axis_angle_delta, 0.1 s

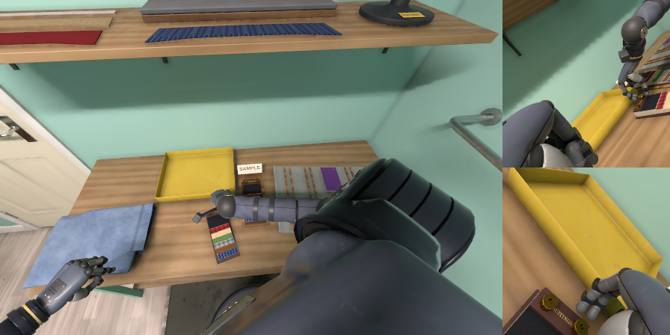R 463 -197 49, 0 -1 -100, 96 -27 0, 30, tips 15 25 124, 24 70 125, 6 70 125, -10 40 59, -22 42 53. L 451 176 190, 18 -46 -87, -30 81 -50, 0, tips 21 -44 80, 18 -48 125, 6 -44 75, -10 -40 66, -22 -38 60. Base. Head -42 52. Camera 106 -51 795, 46 -41 -79, -67 -74 0

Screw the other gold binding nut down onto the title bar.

right position: 0.0 -0.1 0.0; rotation: 0.02 -0.01 1.00 24.5; gripper: 3.2; thumb: 0.0 -0.1 0.0; index: -0.1 0.0 0.1; ring: 0.0 0.0 0.3; little: 0.1 -0.1 0.3
left position: 0.0 0.0 0.0; thumb: 0.0 0.0 0.0; index: 0.0 0.0 0.0; middle: 0.0 0.0 0.0; ring: 0.0 0.1 0.1; little: 0.0 0.0 0.0
base: 0.0 0.0 0.0
